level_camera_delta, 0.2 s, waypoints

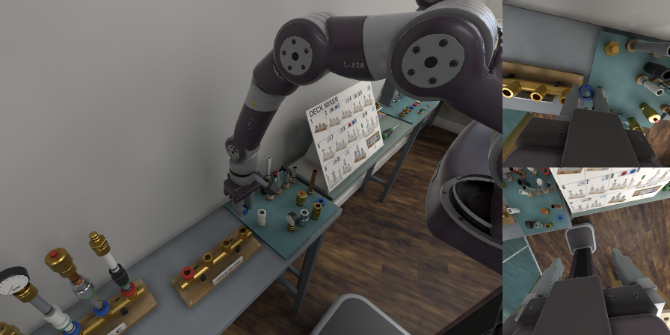R 373 294 637, 0 100 0, 72 0 69, 94. L -17 582 497, 0 100 1, 72 0 69, 29. Base. Camera 677, 1 65 76, 100 -1 0

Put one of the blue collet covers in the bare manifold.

R500500500500500500500 L473485457499500500471 B500500500
